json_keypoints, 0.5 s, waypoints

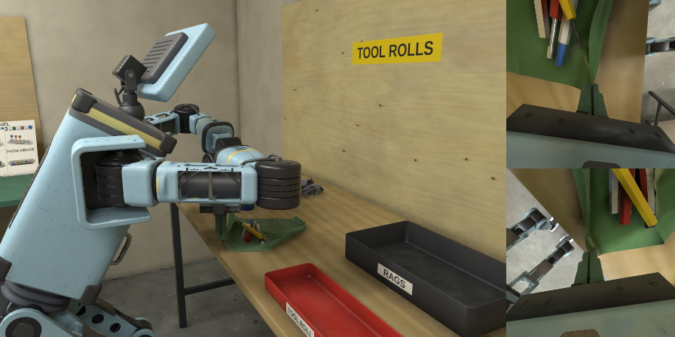R 339 -105 45, 0 1 -100, 91 -42 0, 2. L 437 89 47, -1 0 -100, -91 42 1, 2. Base. Camera 11 -1136 501, 37 90 -24, 92 -39 -2
{"right": {"points": [339.2, -106.3, 165.0, 329.5, -100.2, 45.1, 349.1, -109.4, 45.0]}, "left": {"points": [437.9, 89.3, 166.6, 426.7, 93.7, 46.7, 446.6, 84.4, 46.5]}, "base": [0.0, 0.0, 0.000]}

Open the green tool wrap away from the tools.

{"right": {"points": [336.7, -105.3, 156.2, 327.8, -99.5, 36.2, 345.9, -108.0, 36.2]}, "left": {"points": [438.1, 89.2, 166.7, 427.3, 93.5, 46.8, 446.3, 84.6, 46.6]}, "base": [-0.1, 0.2, 0.000]}
